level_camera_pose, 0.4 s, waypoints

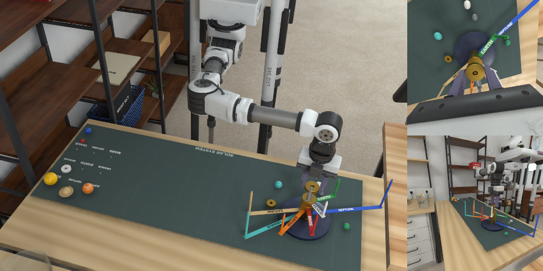R 320 921 817, 0 100 0, 91 0 -41, 41. Base. Camera 1086, 0 66 75, 100 0 0
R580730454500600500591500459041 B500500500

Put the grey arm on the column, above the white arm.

R580735454500600500591500459031
